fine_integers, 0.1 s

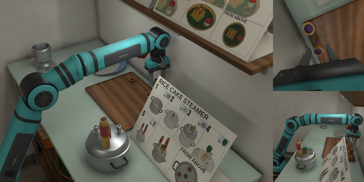R 895 -167 129, 0 0 -100, -95 30 0, 50. Camera -17 -1007 968, 55 59 -59, 73 -68 -1
89523,-16666,12863,18577,-25289,14,4972

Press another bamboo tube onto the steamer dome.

89533,-16715,12814,18591,-25288,3,972
